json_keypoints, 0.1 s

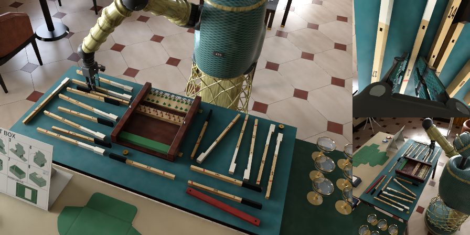R 467 -639 829, 1 0 -100, 100 -7 1, 26. Base. Camera 1635 219 2050, -65 -20 -73, -32 95 2
{"arm": {"points": [466.1, -639.3, 949.2, 444.1, -637.1, 829.0, 490.0, -640.5, 829.4]}, "base": [0.0, 0.0, 0.000]}

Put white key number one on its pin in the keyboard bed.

{"arm": {"points": [464.7, -639.2, 949.7, 455.9, -638.0, 829.6, 475.9, -639.4, 829.8]}}
